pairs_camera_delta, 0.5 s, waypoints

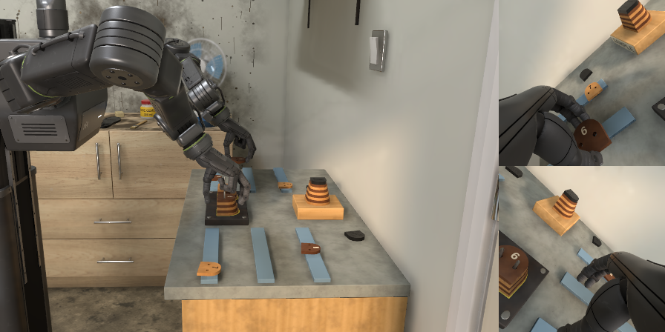R -53 70 1014, -1 96 27, 100 0 3, 59, tips 13 3 105, 20 74 105, 5 75 105, -8 34 52, -18 33 49. L -30 -22 1331, -1 96 27, -100 1 -9, 37, tips 12 -13 105, 20 -62 105, 5 -62 105, -9 -36 47, -18 -35 43. Base. Camera 423, 2 -96 -27

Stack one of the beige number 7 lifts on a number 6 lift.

R: position x=-14 y=+50 z=-119 rotation rx=-0.1 ry=+3.3 rz=+1.2 grip=-1 thumb thumb_x=+0 thumb_y=+0 thumb_z=+0 index index_x=+0 index_y=+0 index_z=+0 middle middle_x=+0 middle_y=-1 middle_z=+0 ring ring_x=+0 ring_y=+0 ring_z=+3 little little_x=+0 little_y=+0 little_z=+1 | L: position x=-23 y=+14 z=-116 rotation rx=+0.0 ry=+1.6 rz=+0.5 grip=-15 thumb thumb_x=+1 thumb_y=-12 thumb_z=-2 index index_x=-1 index_y=+6 index_z=-1 middle middle_x=+0 middle_y=+5 middle_z=-1 ring ring_x=+0 ring_y=+0 ring_z=+0 little little_x=+0 little_y=+1 little_z=+1 | base forward=+0 left=+0 turn_left=+0.0
